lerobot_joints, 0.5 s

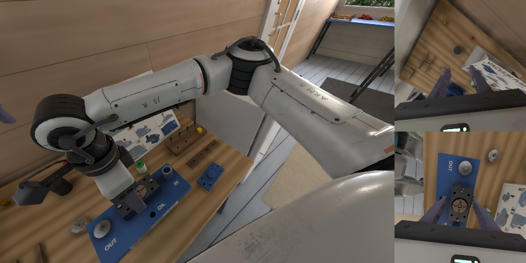R joints 96 3 -93 100 -84 86 -15, 345 63 922, 0 0 -100, 93 36 0, 78. L joints 116 38 -99 70 -73 103 -83, 540 282 1087, 0 0 -100, 91 -41 0, 54. Torso joints 340. Base. Camera 143 -34 1311, 63 -29 -72, -42 -91 0
{"right_j1.pos": 96.3, "right_j2.pos": 2.8, "right_j3.pos": -92.9, "right_j4.pos": 99.6, "right_j5.pos": -84.3, "right_j6.pos": 86.5, "right_j7.pos": -15.0, "right_grip.pos": 61, "left_j1.pos": 115.6, "left_j2.pos": 38.3, "left_j3.pos": -99.4, "left_j4.pos": 69.6, "left_j5.pos": -73.4, "left_j6.pos": 103.1, "left_j7.pos": -82.9, "left_grip.pos": 43, "t1.pos": 340.5, "forward.pos": 0.0, "left.pos": 0.0, "turn_left.pos": 0.0}

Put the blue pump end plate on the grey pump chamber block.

{"right_j1.pos": 97.5, "right_j2.pos": 15.5, "right_j3.pos": -91.6, "right_j4.pos": 106.1, "right_j5.pos": -83.2, "right_j6.pos": 88.4, "right_j7.pos": -22.7, "right_grip.pos": 61, "left_j1.pos": 115.6, "left_j2.pos": 38.4, "left_j3.pos": -99.4, "left_j4.pos": 69.6, "left_j5.pos": -73.4, "left_j6.pos": 103.2, "left_j7.pos": -82.8, "left_grip.pos": 43, "t1.pos": 340.5, "forward.pos": -0.2, "left.pos": 0.0, "turn_left.pos": 0.0}
